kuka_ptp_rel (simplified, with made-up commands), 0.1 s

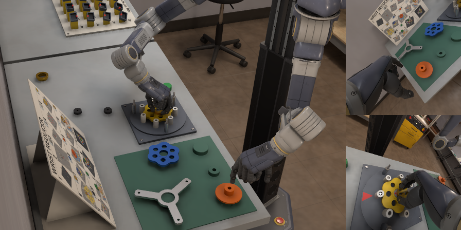R joints 48 48 -82 85 84 -96 -93, 375 -132 46, 0 1 -100, -64 77 0, 21, tips 15 27 124, 24 64 125, 6 63 125, -10 43 56, -22 42 51. L joints 39 26 0 99 38 -109 -55, 441 349 134, 1 0 -100, -82 57 -1, 55, tips 15 1 125, 15 -95 125, 6 -43 74, -10 -41 65, -21 -39 60. Torso joints 661. Base. Camera 1252 922 1125, -52 -58 -63, -76 64 4

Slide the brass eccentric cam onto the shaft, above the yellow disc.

R: PTP_REL {A1 0.00, A2 -0.07, A3 -0.05, A4 -0.01, A5 -0.07, A6 0.06, A7 -0.01}
R: GRIP(20.2)
R: SET_thumb({thumb_x -0.5, thumb_y -3.5, thumb_z 0.5})
R: SET_index({index_x 0.1, index_y 1.6, index_z 0.5})
R: SET_middle({middle_x 0.0, middle_y 2.0, middle_z 0.5})
L: GRIP(55.1)
